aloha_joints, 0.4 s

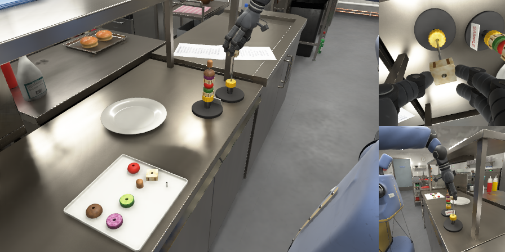R joints 143 53 -124 101 -75 25 43, 787 -401 1100, 32 15 -94, -9 99 13, 33, tips 0 -24 179, 15 28 181, -15 34 178. Torso joints 481. Base. Camera 55 542 1552, 59 -55 -59, -68 -74 1
[2.502, 0.933, -2.163, 1.764, -1.304, 0.428, 0.746, 0.22, 0.000, -0.024, 0.179, 0.015, 0.028, 0.181, -0.015, 0.034, 0.178, 0.481, 0.000, 0.000, 0.000]

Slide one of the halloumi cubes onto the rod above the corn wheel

[2.433, 0.992, -2.189, 1.856, -1.209, 0.321, 0.791, 0.12, 0.000, -0.021, 0.178, 0.015, 0.023, 0.180, -0.015, 0.034, 0.178, 0.480, 0.000, 0.000, 0.000]
